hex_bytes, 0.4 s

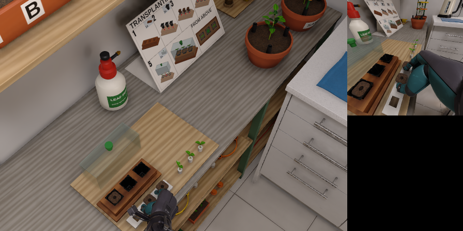R -66 1169 460, -45 81 38, 64 0 77, 24, tips 15 18 122, 15 78 123, 6 36 87, -9 32 78, -18 33 70. Base. Camera 1240, 0 84 55, 100 0 0

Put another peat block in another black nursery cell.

79682E8E58098027F1BE5800800800800800800800800800800800800800800800800800800
